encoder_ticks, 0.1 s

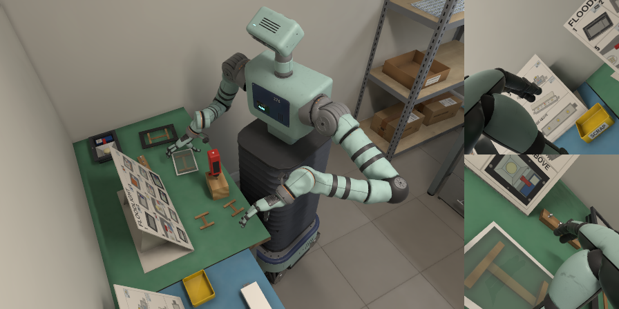R joints -4 29 -14 138 34 -117 92, 345 -284 52, 4 -1 -100, 87 -49 4, 81, tips 13 -32 89, 18 110 89, 3 111 91. L joints 14 74 -9 136 51 -59 64, 462 267 232, 43 -12 -89, -86 23 -45, 81, tips 13 10 103, 18 -89 104, 3 -89 105. Torso joints 267. Base. Camera 917 692 1165, -47 -53 -71, -72 69 -4
1999,2373,1891,3623,2432,713,3094,81,13,-32,89,18,110,89,3,111,91,2209,2884,1943,3591,2627,1374,2779,81,13,10,103,18,-89,104,3,-89,105,267,0,0,2048

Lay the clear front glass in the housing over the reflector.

1998,2373,1897,3625,2450,710,3096,81,13,-32,89,18,110,89,3,110,91,2210,2885,1944,3591,2628,1373,2779,81,13,10,103,18,-89,104,3,-89,105,267,0,0,2048
